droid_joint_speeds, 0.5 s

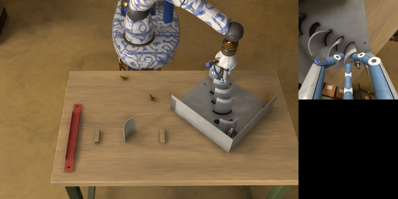R joints -16 35 44 91 -27 65 -111, 399 353 984, 0 -2 -100, -100 4 0, 24, tips 0 -20 147, 17 10 146, -17 10 146. Torso joints 527. Base. Camera 1424 13 2141, -62 2 -79, 2 100 1

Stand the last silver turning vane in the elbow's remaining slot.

[0.41, -0.27, -0.23, 0.12, 0.28, -0.03, 0.49, 0.83, 0.000, 0.000, 0.000, 0.000, 0.000, 0.000, 0.000, 0.000, 0.000, 0.000, 0.000, 0.000, 0.000]
